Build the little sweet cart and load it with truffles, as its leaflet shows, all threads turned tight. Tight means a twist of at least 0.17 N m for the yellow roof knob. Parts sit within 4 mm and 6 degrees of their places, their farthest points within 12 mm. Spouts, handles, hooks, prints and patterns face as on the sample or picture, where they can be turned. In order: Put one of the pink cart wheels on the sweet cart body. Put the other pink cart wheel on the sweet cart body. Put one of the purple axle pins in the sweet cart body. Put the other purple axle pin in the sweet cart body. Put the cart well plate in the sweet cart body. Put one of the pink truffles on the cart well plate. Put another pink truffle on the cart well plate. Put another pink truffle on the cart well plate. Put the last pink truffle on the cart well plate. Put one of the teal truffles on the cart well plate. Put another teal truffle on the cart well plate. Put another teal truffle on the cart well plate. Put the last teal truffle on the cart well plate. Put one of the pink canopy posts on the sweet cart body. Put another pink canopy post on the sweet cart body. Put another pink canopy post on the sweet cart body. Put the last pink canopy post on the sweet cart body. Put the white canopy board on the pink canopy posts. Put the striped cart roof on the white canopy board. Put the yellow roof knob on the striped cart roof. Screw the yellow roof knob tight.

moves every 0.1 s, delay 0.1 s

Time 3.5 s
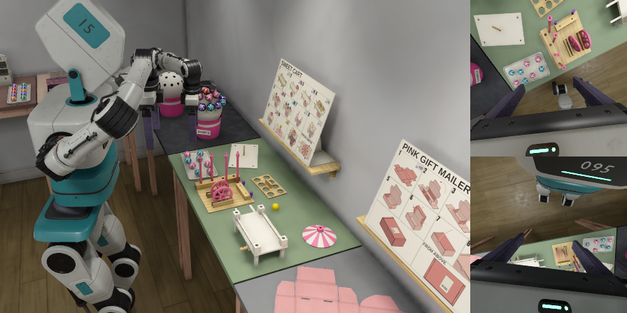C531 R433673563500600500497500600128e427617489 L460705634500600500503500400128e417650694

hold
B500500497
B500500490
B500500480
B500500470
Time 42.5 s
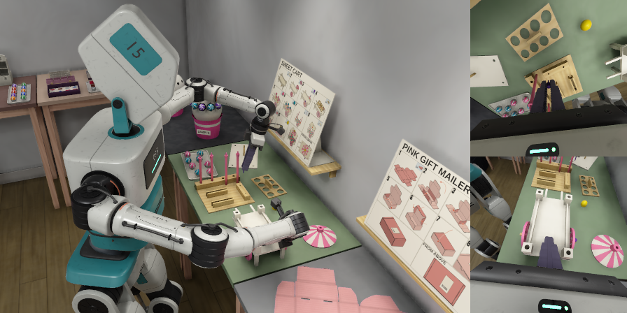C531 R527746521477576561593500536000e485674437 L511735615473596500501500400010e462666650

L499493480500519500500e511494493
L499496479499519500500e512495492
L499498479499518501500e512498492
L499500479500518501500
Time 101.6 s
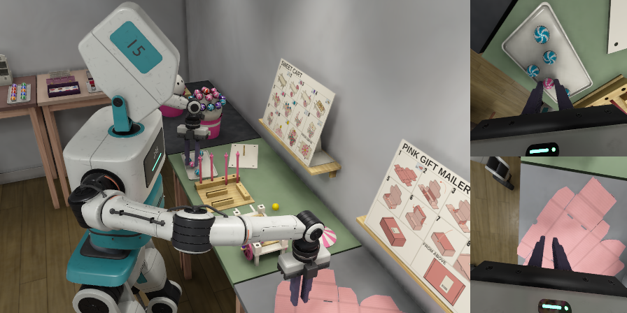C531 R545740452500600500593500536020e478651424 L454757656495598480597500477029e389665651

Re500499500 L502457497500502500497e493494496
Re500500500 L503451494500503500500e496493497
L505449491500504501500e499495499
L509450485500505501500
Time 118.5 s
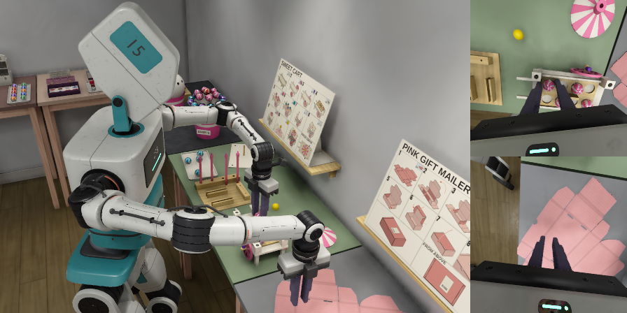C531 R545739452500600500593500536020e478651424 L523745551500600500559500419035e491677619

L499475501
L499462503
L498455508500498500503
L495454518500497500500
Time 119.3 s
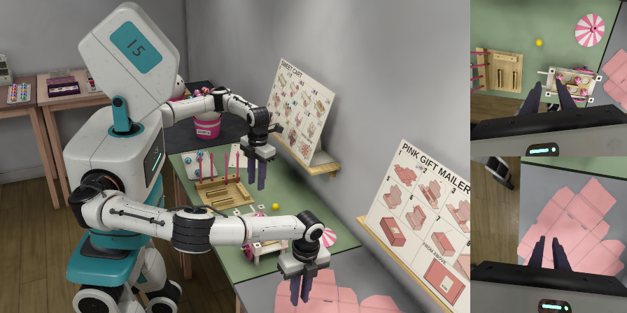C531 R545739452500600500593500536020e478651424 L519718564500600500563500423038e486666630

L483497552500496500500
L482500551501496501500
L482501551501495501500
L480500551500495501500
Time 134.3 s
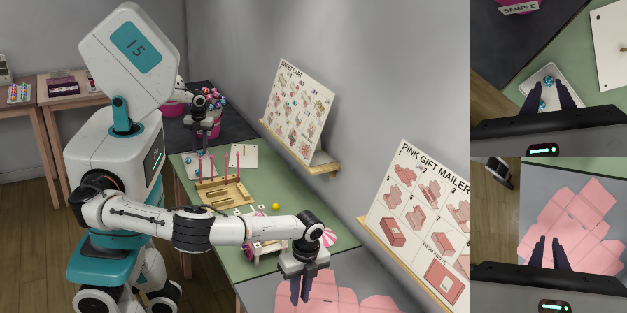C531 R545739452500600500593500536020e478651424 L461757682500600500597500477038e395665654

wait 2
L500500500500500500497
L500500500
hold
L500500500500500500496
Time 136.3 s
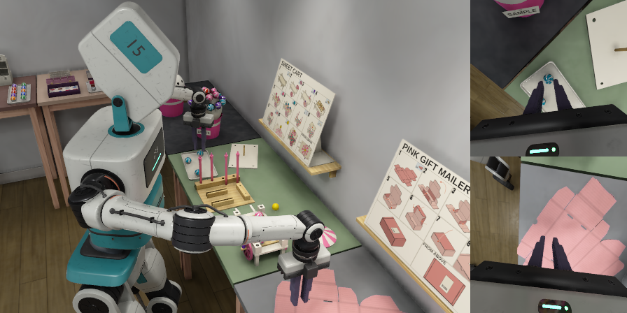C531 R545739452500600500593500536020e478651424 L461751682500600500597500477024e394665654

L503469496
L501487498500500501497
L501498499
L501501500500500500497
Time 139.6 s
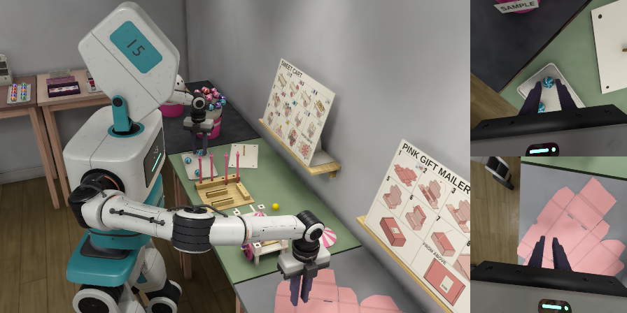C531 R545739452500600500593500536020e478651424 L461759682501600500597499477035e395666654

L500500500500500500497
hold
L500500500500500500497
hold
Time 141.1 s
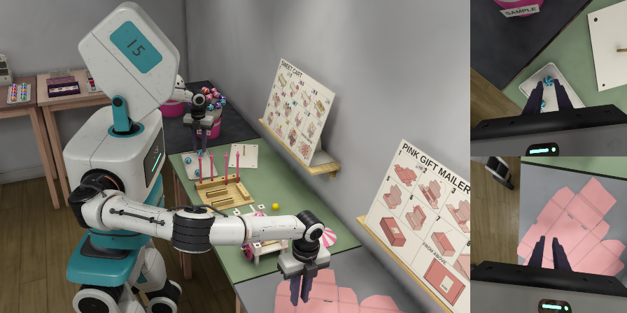C531 R545739452500600500593500536020e478651424 L461754682501600500597499477029e394665654

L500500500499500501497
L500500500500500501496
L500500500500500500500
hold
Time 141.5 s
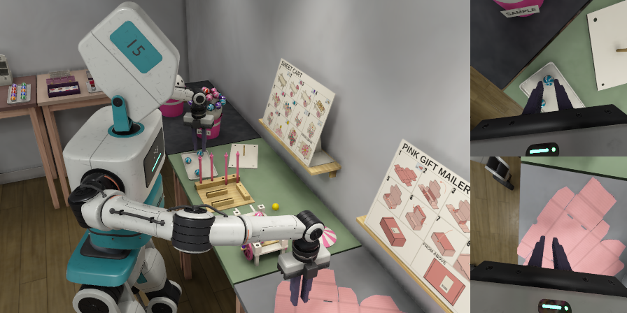C531 R545739452500600500593500536020e478651424 L461754682500600500597500477029e395665654

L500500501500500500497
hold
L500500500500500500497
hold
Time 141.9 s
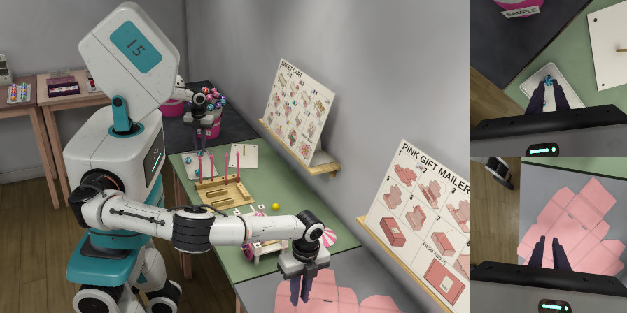C531 R545739452500600500593500536020e478651424 L461754682500600500597500477022e395665654

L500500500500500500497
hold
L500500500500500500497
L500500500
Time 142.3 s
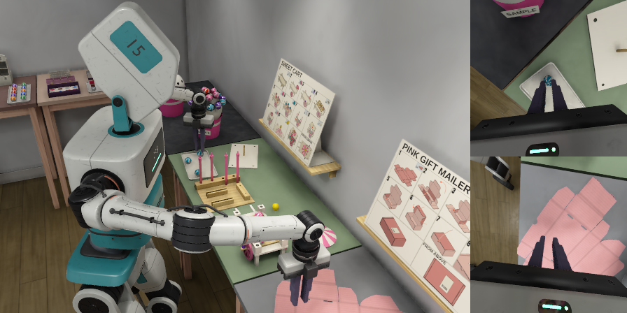C531 R545739452500600500593500536020e478651424 L461754682500600500597500477016e395665654

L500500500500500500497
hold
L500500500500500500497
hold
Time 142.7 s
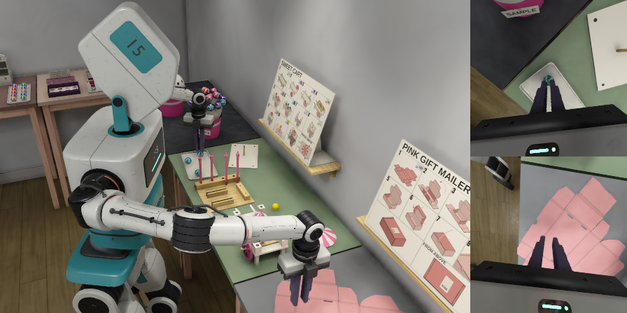C531 R545739452500600500593500536020e478651424 L461754682500600500597500477009e395665654

L500500500500500500536
hold
hold
hold
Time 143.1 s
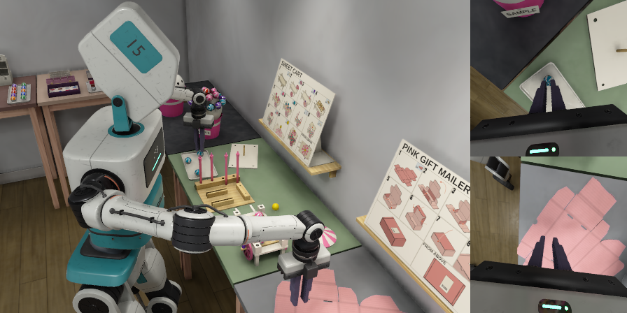C531 R545739452500600500593500536020e478651424 L461754682500600500597500477022e395665654

hold
hold
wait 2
L500507499
L500513498
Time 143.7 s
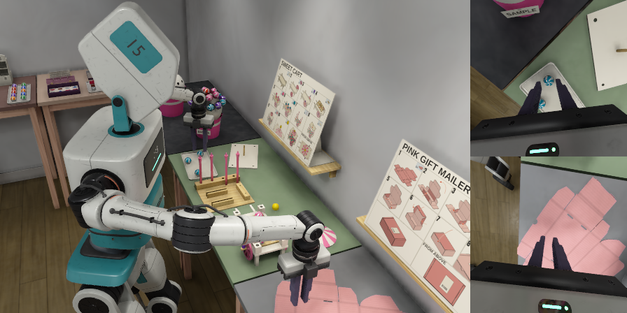C531 R545739452500600500593500536020e478651424 L461754682500600500597500477039e395665654

L500514499
L500512499
L500507499
L500502500
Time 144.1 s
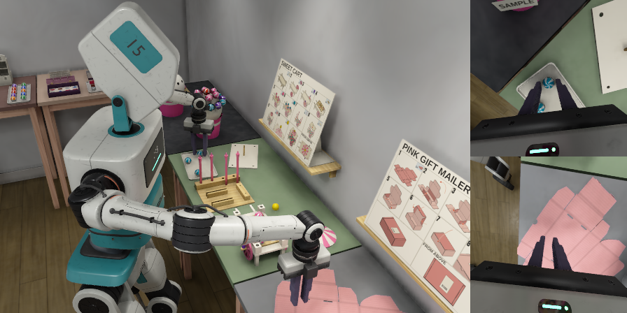C531 R545739452500600500593500536020e478651424 L461760682500600500597500477039e396665655

hold
L500500500500500500497
L500500500500500500496
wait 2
L500500500500500500497
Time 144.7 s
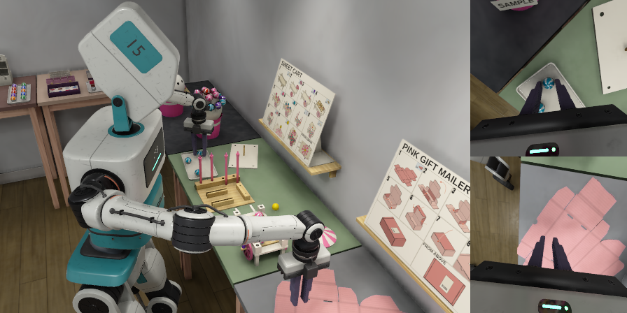C531 R545739452500600500593500536020e478651424 L461760682500600500597500477035e396665655

hold
L500500500500500500497
hold
hold
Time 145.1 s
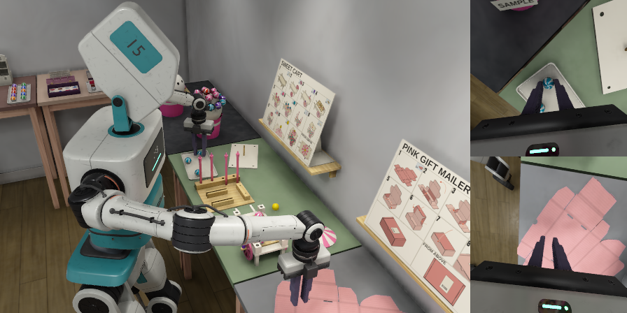C531 R545739452500600500593500536020e478651424 L461760682500600500597500477030e396665655

hold
L500498500
L500496500
L500493500
L500490500
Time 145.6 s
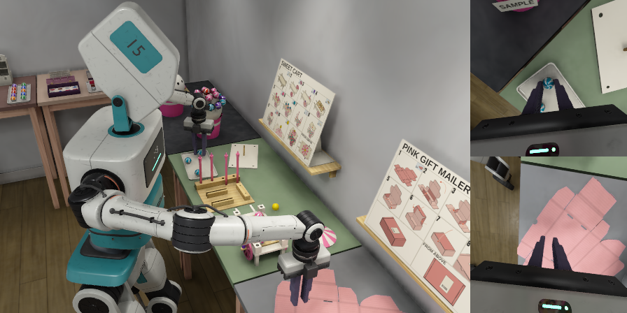C531 R545739452500600500593500536020e478651424 L461759682500600500597500477030e396665655

L500487500
L500486500
L500491500
L500497500
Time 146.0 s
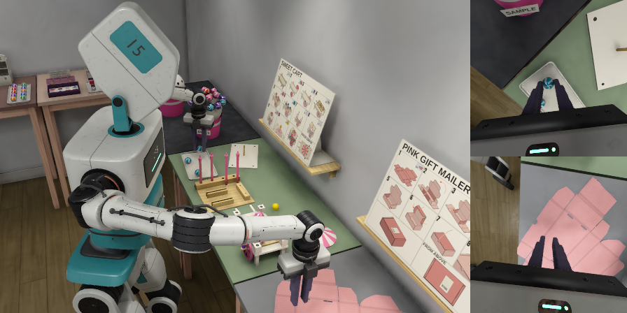C531 R545739452500600500593500536020e478651424 L461753682500600500597500477030e395664654

hold
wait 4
L500501500
hold
hold
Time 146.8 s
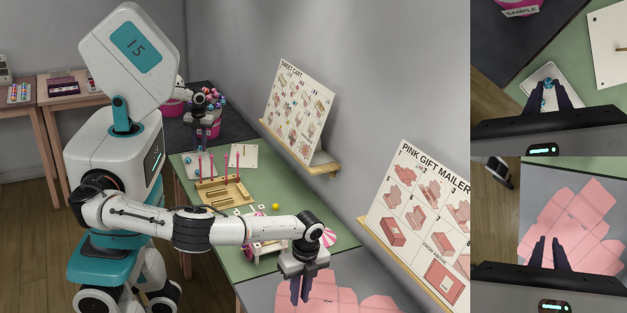C531 R545739452500600500593500536020e478651424 L461753682500600500597500477030e395664654

hold
L500495500
L500489500
L500481499e495501498
L501473498
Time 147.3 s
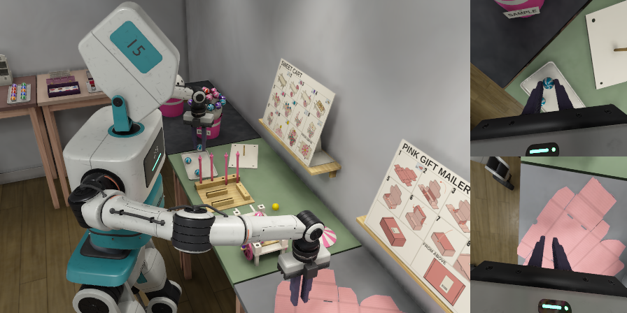C531 R545739452500600500593500536020e478651424 L461751682500600500597500477030e394663654

L503465496
L505460492
L511457484
L515458477e507499503
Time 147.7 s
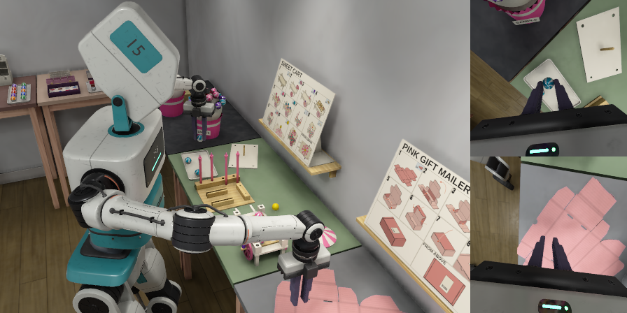C531 R545739452500600500593500536020e478651424 L462736680500600500597500477030e392662653

L521465469
L525474463
L527484459
L529491457
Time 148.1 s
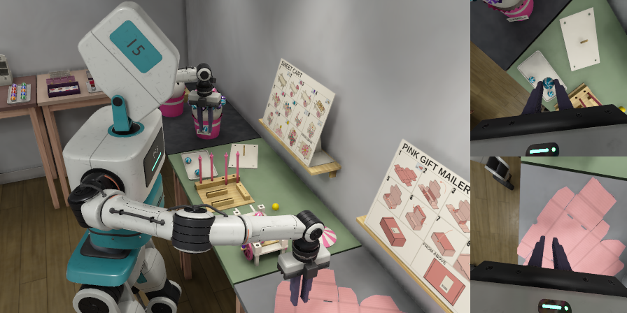C531 R545739452500600500593500536020e478651424 L471720667500600500597500477030e397661655

L530496457
L530499456
L530500456
L529500456
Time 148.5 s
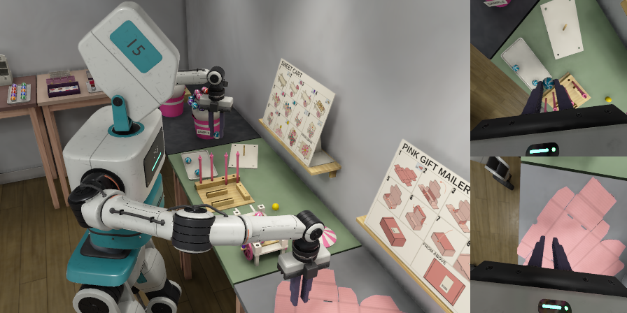C531 R545739452500600500593500536020e478651424 L484718648500600500597500477030e410661658

L529500456
L529500455
L527500455
L525500454
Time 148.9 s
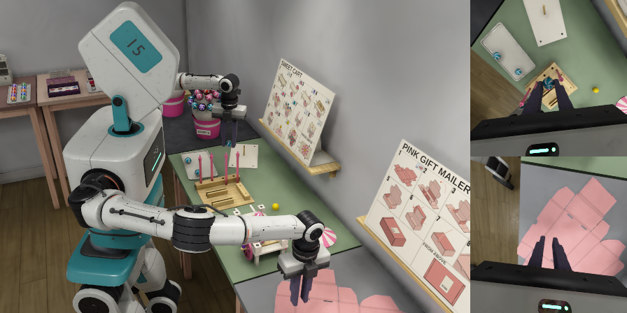C531 R545739452500600500593500536020e478651424 L497718628500600500597501477030e430662660

L523500453
L522500452
L520500451e547502483
L517500450e544500480
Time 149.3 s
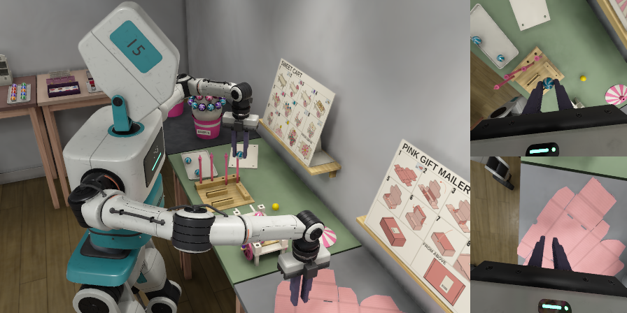C531 R545739452500600500593500536020e478651424 L507718607500600500597500477030e452665655

L514500449e543500476
L512500449e541501473
L510500449e539499470
L507501448e536500468
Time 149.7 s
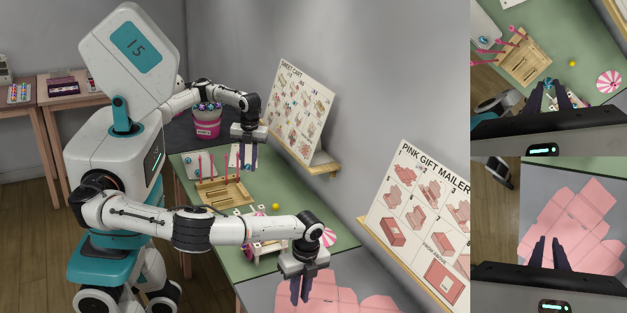C531 R545739452500600500593500536020e478651424 L514718584500600500597500477030e471665644

L505500447
L504500447
L504500448
L503500448
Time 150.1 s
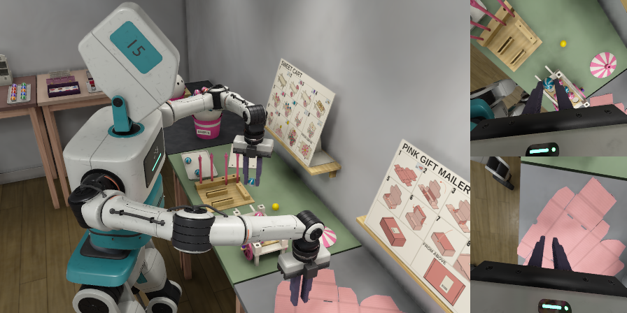C531 R545739452500600500593500536020e478651424 L516718560500600500597501477030e487665628

L503502448
L503507449
L502518457
L502528467e508509473
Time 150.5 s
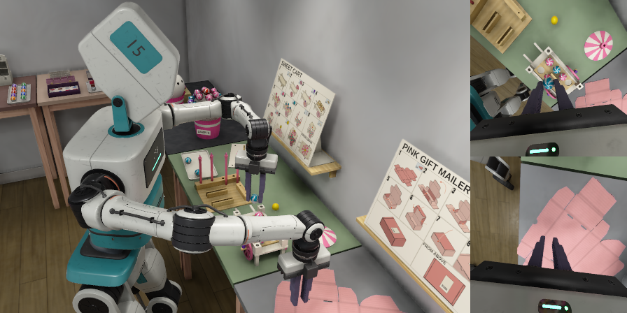C531 R545739452500600500593500536020e478651424 L517719537500600501597501477030e498666608

L501532480
L500530491
L500523498
L500515500
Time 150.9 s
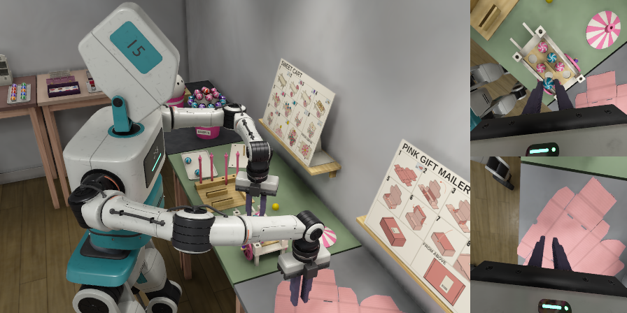C531 R545739452500600500593500536020e478651424 L518732527500600500597500477030e500671600

L500507500
hold
hold
hold
L501507501
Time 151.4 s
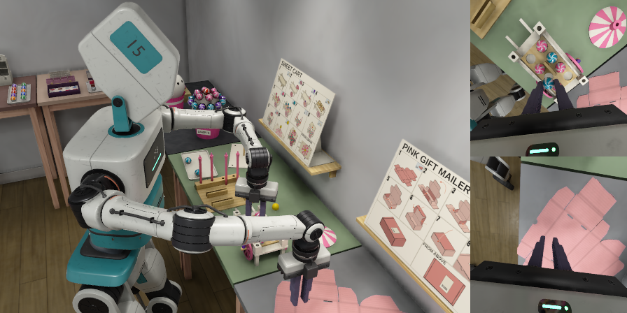C531 R545739452500600500593500536020e478651424 L518737527500600500597500477030e499673600

L502515502500499500500
L501516501
L500513500
L500511500
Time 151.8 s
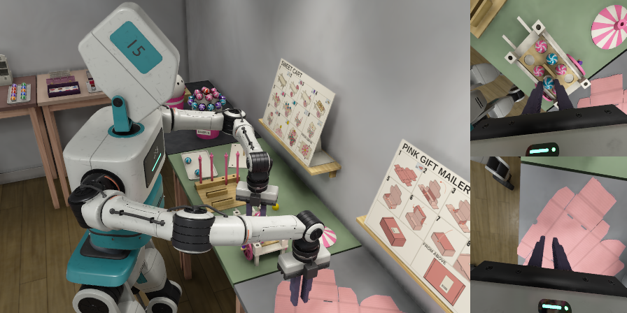C531 R545739452500600500593500536020e478651424 L518741528500600500598500478030e499676600

L500514500
hold
hold
L499507500
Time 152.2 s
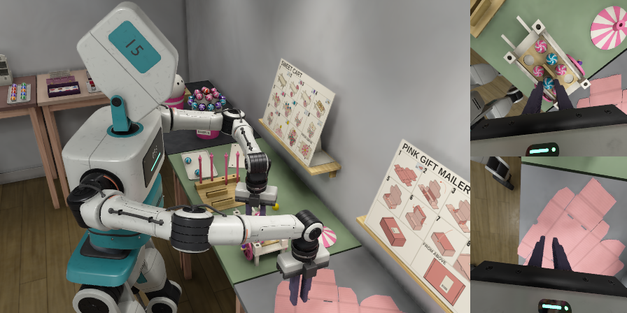C531 R544739453501600500593499536020e478651424 L518741527502600500598498478029e499676600

L499501500
L499500499
hold
L499502499
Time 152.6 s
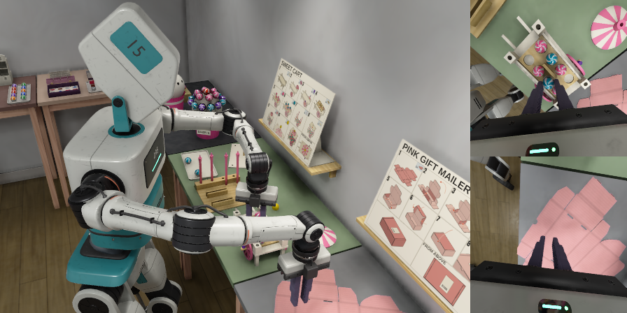C531 R545740452500600500593500536020e478651424 L518741527501600500598499478030e499676600

L500503499
L500504500
L500505501
L500506501
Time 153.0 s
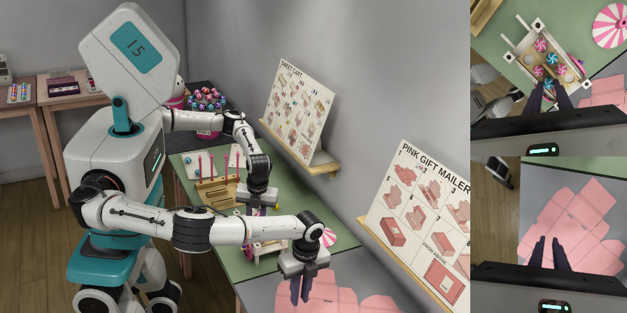C531 R545739452500600500593500536020e478651424 L518742527500600500597500478030e499677600

L500506500
L500504500
hold
hold
